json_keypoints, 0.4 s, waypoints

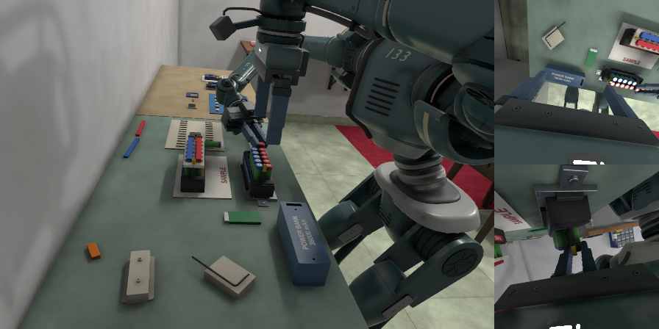R 326 -97 80, -38 85 -37, -91 -41 -1, 17. L 378 175 239, 0 0 -100, 0 -100 0, 110. Base. Camera 488 665 417, -16 -87 -46, -99 12 11
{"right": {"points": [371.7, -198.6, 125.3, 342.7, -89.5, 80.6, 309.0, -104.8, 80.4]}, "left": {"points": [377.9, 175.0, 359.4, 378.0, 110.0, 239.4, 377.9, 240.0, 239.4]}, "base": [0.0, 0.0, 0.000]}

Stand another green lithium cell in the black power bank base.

{"right": {"points": [371.7, -198.6, 123.2, 347.2, -87.4, 78.6, 304.5, -106.9, 78.3]}, "left": {"points": [377.8, 175.1, 359.4, 378.0, 110.1, 239.4, 377.8, 240.1, 239.4]}}
